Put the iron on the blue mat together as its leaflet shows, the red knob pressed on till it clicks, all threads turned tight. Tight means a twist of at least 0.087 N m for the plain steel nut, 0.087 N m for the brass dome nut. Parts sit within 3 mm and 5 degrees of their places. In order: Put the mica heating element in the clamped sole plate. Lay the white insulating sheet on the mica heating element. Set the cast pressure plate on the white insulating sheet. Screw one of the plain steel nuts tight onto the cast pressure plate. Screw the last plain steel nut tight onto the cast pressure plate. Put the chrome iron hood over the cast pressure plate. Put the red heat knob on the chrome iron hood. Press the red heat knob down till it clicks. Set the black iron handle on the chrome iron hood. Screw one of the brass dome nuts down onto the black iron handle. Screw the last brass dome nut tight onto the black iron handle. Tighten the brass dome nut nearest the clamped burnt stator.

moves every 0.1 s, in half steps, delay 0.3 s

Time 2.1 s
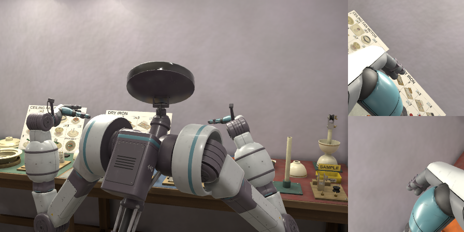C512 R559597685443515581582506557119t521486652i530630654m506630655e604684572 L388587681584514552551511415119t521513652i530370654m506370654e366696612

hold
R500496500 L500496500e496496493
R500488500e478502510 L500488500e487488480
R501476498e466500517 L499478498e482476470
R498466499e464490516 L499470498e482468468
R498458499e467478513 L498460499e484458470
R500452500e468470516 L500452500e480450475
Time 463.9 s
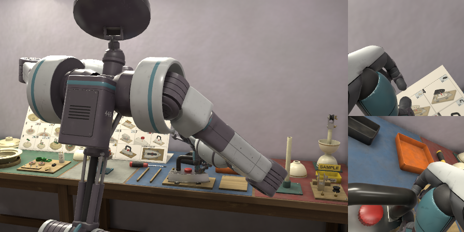C512 R534656667501600499556500583000t524545634i528572636m509555582e588615550 L459586750512593535470537412005t525460634i526423636m509446592e337535665

R501498504501416504500t500503499i499499499m500499508e539436489
R501500502501440504500t500507499i499495499m500500511
R503500503501470504500t500506500i500494500
R501504498t500504500
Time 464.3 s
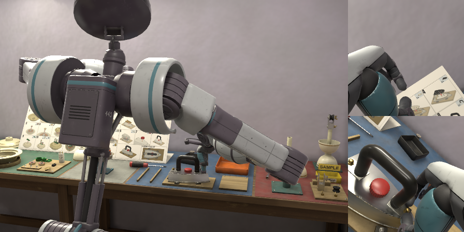C512 R534656668502600499487501599005t524540634i528576636m509554583e598601544 L460586750512593535470537412005t525460634i526423636m509446592e337535665

R500500500499502502500t500498500i501495500
Rt500499499i500499499
R500502500t500502498i500496497m500500499
Ri501496498m500500498
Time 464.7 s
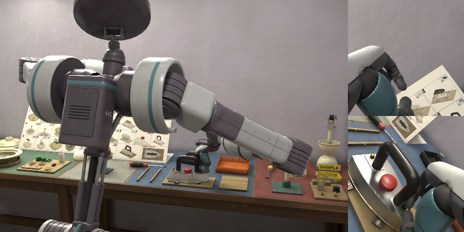C512 R534656668501600500468500595000t524545633i527571636m509554593e600598544 L459586750512593535470537412005t525460634i526423636m509446592e337535665

Rm500500497
hold
hold
Ri500496498
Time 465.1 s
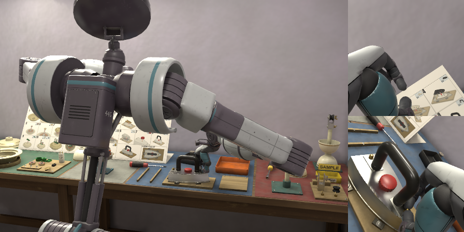C512 R534656668500600500468500595000t524544632i527570635m509555592e599598544 L459586750512593535470537412005t525460634i526423636m509446592e337535665

hold
Rm500500499
Rt501503499
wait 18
R501500498500514500500
R501500496502526501500
R501502496502532501500
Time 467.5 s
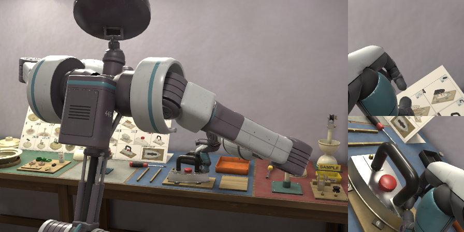C512 R534656668500600500469500595000t524545633i527570636m509555589e599598544 L459586750512593535470537412005t525460634i526423636m509446592e337535665

R501502496500532500500
R499502496501532498500t501504499i501495498
R499502498501530498500i501494497m500500499
R499502498500518500500t500505498
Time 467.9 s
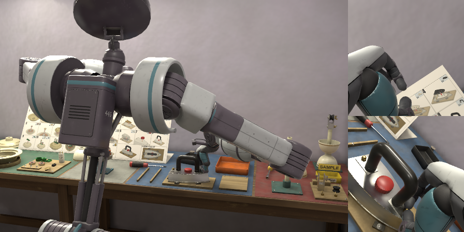C512 R534656668500600500487500599000t524545632i527570636m509555589e598602543 L459586750512593535470537412005t525460634i526423636m509446592e337535665

Rt501505498i501493497
Rt501506497i502492496
Rm500500499
R501502498501502498500t501507497i502491496
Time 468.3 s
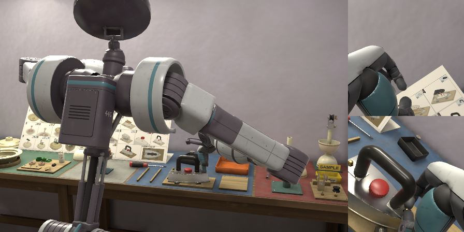C512 R534656668500600500504500600000t524546633i527570636m509555588e596605543 L459586750512593535470537412005t525460634i526423636m509446592e337535665

R499502498500514500500
R499502498500526500500t501508496i501490495m500500499e489514507
R499502498500530500500
R499502498501530498500
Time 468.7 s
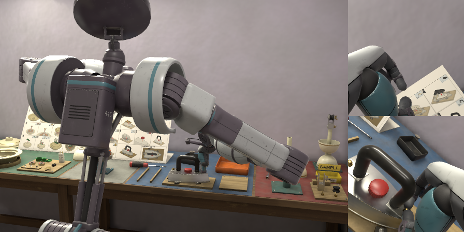C512 R535656668500600500508500600000t524546633i528570636m509555587e595606543 L459586750512593535470537412005t525460634i526423636m509446592e337535665

R499502498501532498500t501510495i502489494
R499502498500530500500
R499502498500518500500i502488493m500500499
Rt502511495i503487493
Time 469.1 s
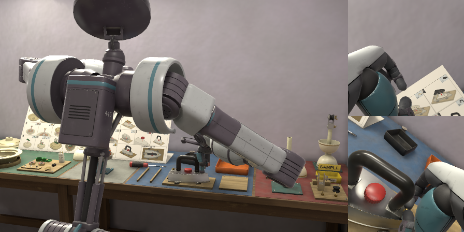C512 R534656667500600500528500596000t524546633i527570636m509555587e592610545 L459586750512593535470537412005t525460634i526423636m509446592e337535665

hold
Rt502512494i503486492m500500499
R498502499500502500500
R496502499500512500500t502513493i501485491
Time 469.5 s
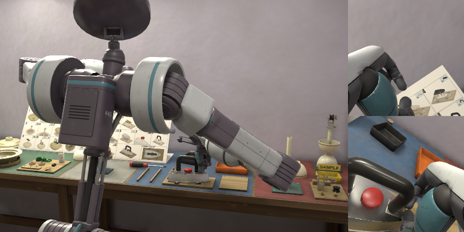C512 R535656667500600500538500592000t525546633i529570636m509555586e590612546 L459586750512593535470537412005t525460634i526423636m509446592e337535665

R496502499500524500500
R496502499498530499500e479520521
R499502498498532499500t502515492i503484490m500500499
R499502498500532500500
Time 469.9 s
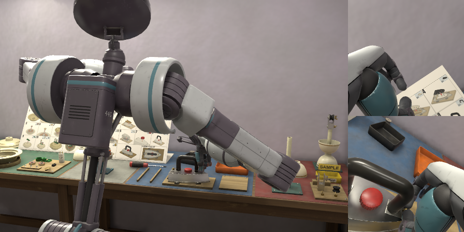C512 R534656667500600500544500590000t524546633i528570636m509555585e588614548 L459586750512593535470537412005t525460634i526423636m509446592e337535665

R498502499501530498500t502516491i503483489
R496502499501518498500
hold
Rt503517490i503481488m500500499
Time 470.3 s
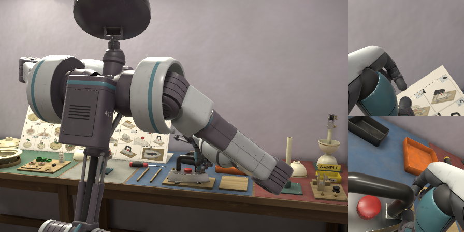C512 R535656667500600500564500577000t525546633i530570636m509555584e584619552 L459586750512593535470537412005t525460634i526423636m509446592e337535665

hold
Rt502514492i503485491
R498500499t500505498i500495498
R498500501500496500500t499500500i499500500m500500501
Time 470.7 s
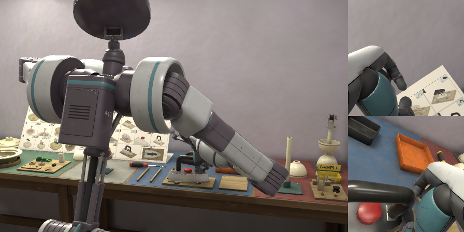C512 R534656667500600500568500573000t524546633i528570636m509555584e583619553 L459586750512593535470537412005t525460634i526423636m509446592e337535665

R498500501500494500500t500499500i499501500
R500500500500488500500t500498500
R502500501500460500500i500502500e536466477
R501500502499428502500t500496500i499503500
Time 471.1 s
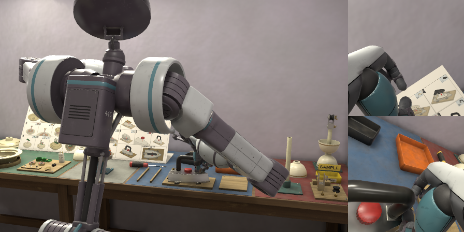C512 R534656667500600500567500575000t523546633i527570636m509555584e583619552 L459586750512593535470537412005t525460634i526423636m509446592e337535665

R502500501499412502500i499505500
R501498502499408504500i499505500
R501500502501412504500i499502500
R501500504501418504500t500502500i500499499m499500507
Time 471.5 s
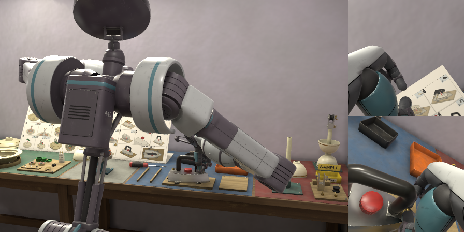C512 R534656667502600499527500596002t524542633i527574636m509555584e592610546 L459586750512593535470537412005t525460634i526423636m509446592e337535665

R501500504501442504500t500505500i501494499m499500509e523456501
R501500502501474504500
Rt500504500i500495500m500500503
R501502498499502502500t500498500i500495500
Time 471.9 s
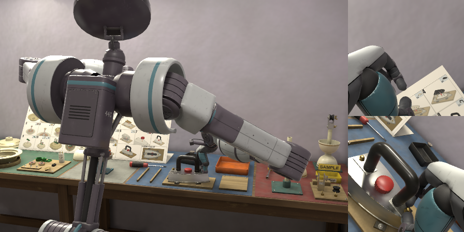C512 R534656668501600500470501596001t524543633i527574635m508554590e599598544 L459586750512593535470537412005t525460634i526423636m509446592e337535665

Rt500500499i500498499
Rt501506497i501493496m500500498
R500502500t501504498i501496497m500500497
Rt501503499i501496498m500500497
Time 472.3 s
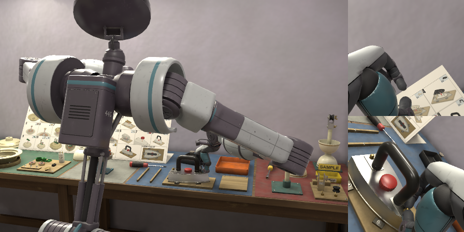C512 R534656668500600500469500595000t524545633i527571636m508554593e600598544 L459586750512593535470537412005t525460634i526423636m509446592e337535665

Rm500500497
R501500498501510498500t501504499i501495498
R501500498501522498500m500500498
R501500498500530500500t501505498i501494497
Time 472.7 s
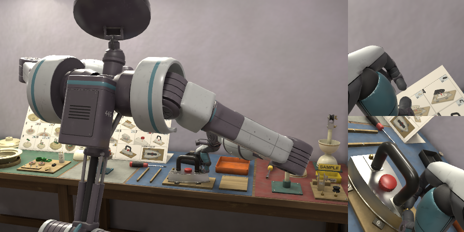C512 R534656668500600500469500595000t524546632i527571635m508554590e600598544 L459586750512593535470537412005t525460634i526423636m509446592e337535665

R501502498502532501500t501506498i501493497m500500499
R499502498502530499500t501506497
R499502498501530498500t501507497i501492496
R500502500500522500500
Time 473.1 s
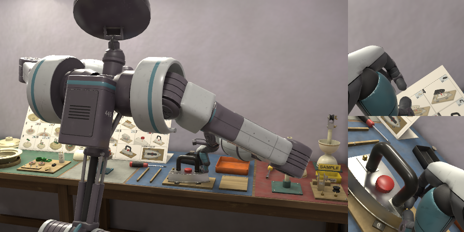C512 R534656668500600500488500599000t524546633i527570636m509554588e598601543 L459586750512593535470537412005t525460634i526423636m509446592e337535665

R500502500500510500500t501508496i502491495m500500499
hold
Rt501509496i502490495
hold
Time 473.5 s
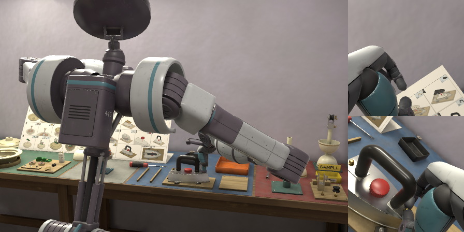C512 R534656668500600500504500600000t524546633i527571636m509554587e596605543 L459586750512593535470537412005t525460634i526423636m509446592e337535665

R498502499500508500500t501510495i502489494
R499502498500522500500
R499502498498530499500t502511494i502488493m500500499e488518511
R499502498499532498500
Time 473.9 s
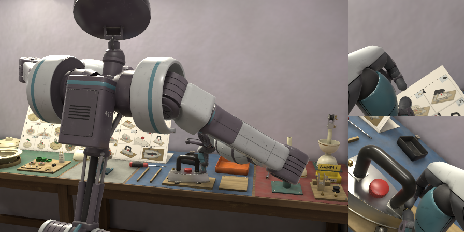C512 R534656668500600500509500600000t524546633i528571636m509554587e596605543 L459586750512593535470537412005t525460634i526423636m509446592e337535665

R499502498501532498500t502512494i502487493
R501502498500530500500
R501502498500522500500t502513493i503486492m500500499
hold
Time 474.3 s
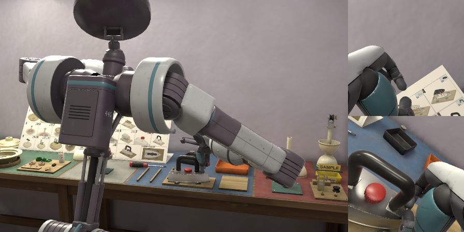C512 R534656667500600500529500596000t524546633i527570636m509554586e592610545 L459586750512593535470537412005t525460634i526423636m509446592e337535665

Rt502514492i503485491
R498502499
Rt502515492i502484491m500500499
R498502499500508500500
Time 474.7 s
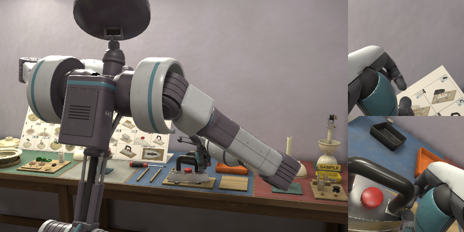C512 R534656667500600500538500592000t525546633i528570636m509554585e591612546 L459586750512593535470537412005t525460634i526423636m509446592e337535665

R498502499500522500500t502516491i502483490
R496502499500530500500
R496502499498530499500t502517490i501483489m500500499e479520523
R498502499498530499500
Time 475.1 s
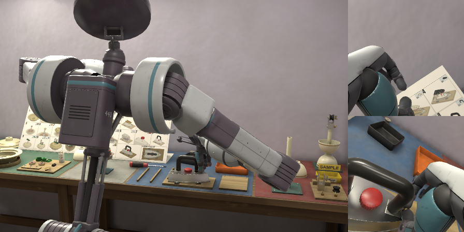C512 R535656667500600500548500588000t525546633i529570636m509554584e589614548 L460586750512593535470537412005t525460634i526423636m509446592e337535665

R499502498501532498500t503519489i503481488
R499502498501522498500
hold
R498502499498502499500t503520488i504480487m500500499
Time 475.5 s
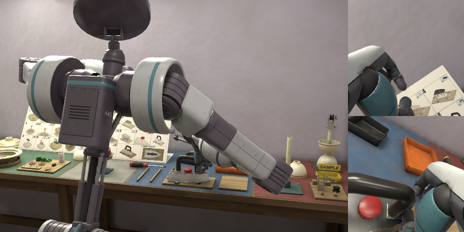C512 R534656667500600500565500576000t524546633i527570636m509554583e584618552 L459586750512593535470537412005t525460634i526423636m509446592e337535665

hold
Rt503521487i503479486
R500502500
Ri505478485m500501499
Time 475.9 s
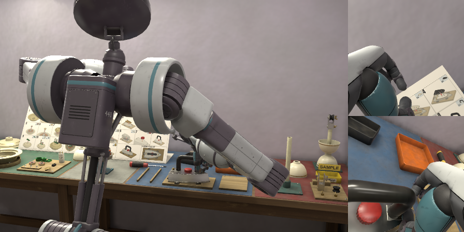C512 R534656667500600500568500573000t524546633i527570636m509555583e583619553 L459586750512593535470537412005t525460634i526423636m509446592e337535665

Rt503518489i503482488
R500500500500498500500t501507496i500493496m500500499
R500500500500496500500t501500500i501500500m500499501
R500498500500494500500t500499500i501501500
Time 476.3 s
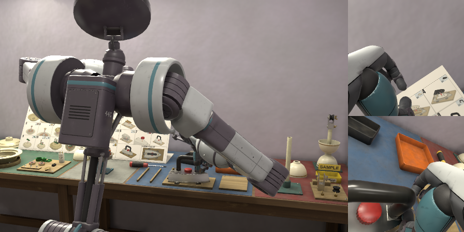C512 R534656667501600500568500573000t524546633i527570636m509555582e583619553 L459586750512593535470537412005t525460634i526423636m509446592e337535665

R500498500500490500500t500499500
R500500500499464502500t500498500i500502500e532470476
R501502502499430502500t500497500i500503500
R503500503499412502500t500496500i499505500
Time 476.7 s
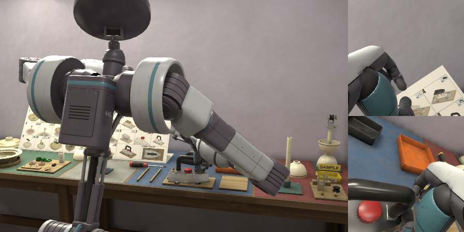C512 R534656667501600500564500576000t524546633i528571636m509554583e584618552 L459586750512593535470537412005t525460634i526423636m509446592e337535665

R501498502501408502500i499505500e556430460
R501500502501412504500
R501500502501418504500t500501500i499501499m500500503
R501500504501440504500t500505500i500495499m500500510
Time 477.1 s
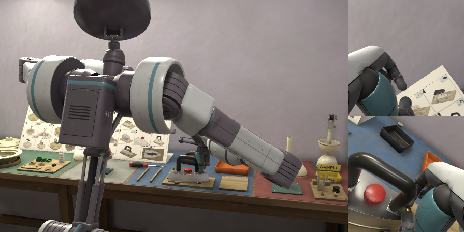C512 R534656667502600499503501600003t524542633i527577636m509554583e595606545 L460586750512593535470537412005t525460634i526423636m509446592e337535665

R501500502501470504500t500506500i500495500
R502500501
R500500500499500502500t500498500i501495500
R500500500500504500500i501495500
